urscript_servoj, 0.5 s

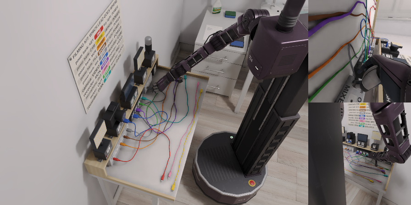R joints 9 38 -34 67 -13 2 -10, 511 -297 821, 69 -39 -60, 50 87 0, 12, tips 12 22 104, 12 57 106, 6 36 62, -8 34 56, -18 33 49. Torso joints 825. Base. Camera 717 762 2048, -12 -61 -78, -98 20 0
servoj([0.1520, 0.6600, -0.5963, 1.1765, -0.2349, 0.0371, -0.1832])
rq_move(219)
set_thumb([0.012, 0.022, 0.104])
set_index([0.012, 0.057, 0.106])
set_middle([0.006, 0.036, 0.062])
set_ring([-0.008, 0.034, 0.056])
set_little([-0.018, 0.033, 0.049])
set_torso([0.825])
set_base([0.000, 0.000, 0.0000])

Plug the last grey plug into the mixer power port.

servoj([0.1587, 0.6600, -0.5978, 1.1545, -0.2345, 0.0552, -0.1824])
rq_move(221)
set_thumb([0.013, 0.022, 0.104])
set_middle([0.005, 0.036, 0.061])
